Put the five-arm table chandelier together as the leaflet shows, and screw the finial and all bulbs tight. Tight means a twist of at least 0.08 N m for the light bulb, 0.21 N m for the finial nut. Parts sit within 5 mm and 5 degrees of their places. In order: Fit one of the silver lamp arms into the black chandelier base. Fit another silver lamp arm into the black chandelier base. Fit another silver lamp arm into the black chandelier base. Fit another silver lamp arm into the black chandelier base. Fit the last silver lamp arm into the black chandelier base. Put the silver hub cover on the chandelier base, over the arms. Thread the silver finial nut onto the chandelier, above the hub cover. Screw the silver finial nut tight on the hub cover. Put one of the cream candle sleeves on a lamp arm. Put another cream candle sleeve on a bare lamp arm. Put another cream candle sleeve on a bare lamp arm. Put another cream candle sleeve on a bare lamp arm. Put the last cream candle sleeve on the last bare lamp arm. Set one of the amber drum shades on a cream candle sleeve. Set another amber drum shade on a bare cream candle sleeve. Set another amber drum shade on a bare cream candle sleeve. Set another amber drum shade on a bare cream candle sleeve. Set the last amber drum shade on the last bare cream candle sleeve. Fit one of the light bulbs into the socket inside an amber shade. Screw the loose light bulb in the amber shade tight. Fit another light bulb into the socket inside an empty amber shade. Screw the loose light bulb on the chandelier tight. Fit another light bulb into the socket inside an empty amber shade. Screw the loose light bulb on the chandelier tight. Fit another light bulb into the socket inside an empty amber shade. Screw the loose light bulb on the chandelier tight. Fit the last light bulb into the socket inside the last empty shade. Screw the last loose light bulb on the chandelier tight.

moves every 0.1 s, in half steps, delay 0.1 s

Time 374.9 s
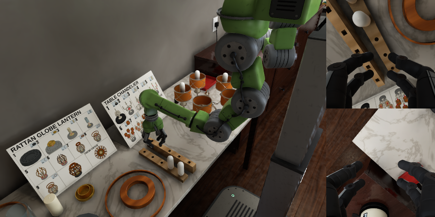C537 R621648589501600499400500492060t519462647i518538647m482538646r482462647e615608515 L471697448500600500405500468024t518520646i518480646m482480647r482520647e538644408

B448499501
B444499500
B446500500
B454500500
B467500500
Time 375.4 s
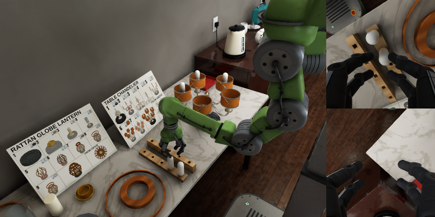C537 R644647570500600500400499492060t519462647i518538647m482538646r482462647e635608498 L493696428499600501405500468024t518520646i518480646m482480647r482520647e558644391

B483500500
hold
hold
hold
hold
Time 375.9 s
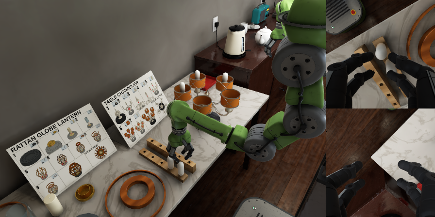C537 R649648565500600499400500492060t519462647i518538647m482538646r482462647e641608492 L498697424500600501405500468024t519520646i518480646m482480647r482520647e564644385

hold
L506498492
L503512492
L501528492
R494500502 L501544492
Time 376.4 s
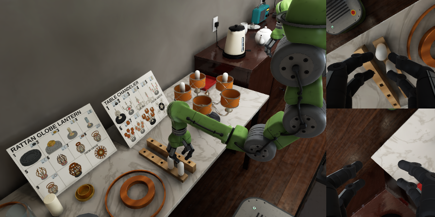C537 R649647564500600499400500492060t519462647i518538647m482538646r482462647e641608492 L499698423500600501405500468024t518520646i518480646m482480647r482520647e565645385

L502554493
L503552495
L502546496
L502538496
L502530496
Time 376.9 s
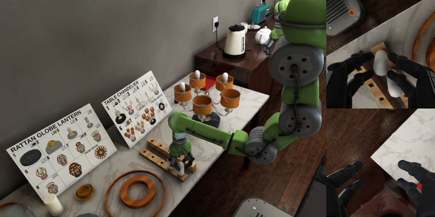C537 R648648565500600499400500492060t519462647i518538647m482538646r482462647e641608492 L499711422500600500405500468024t519520646i518480646m482480647r482520647e566647384

L500516497
hold
hold
Lt500498500i500502500m500503500r500497500
Lt500496500i500504500m500505500r500495500
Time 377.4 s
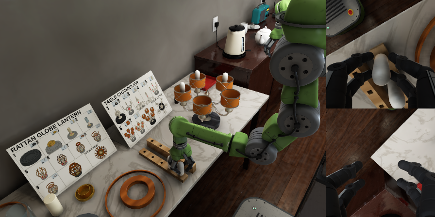C537 R649648565500600499400500492060t519462647i518538647m482538646r482462647e641608492 L499715422500600500405500468024t519520646i518480646m482480647r482520647e566648384

Lt500496500i500504500m500505500r500495500
Lt500496500i500504500m500506500r500495500
Lt500496500i500504500m500506500r500495500
Lt500496500i500504500m500506500r500495500
Lt500496500i500504500m500506499r500494499
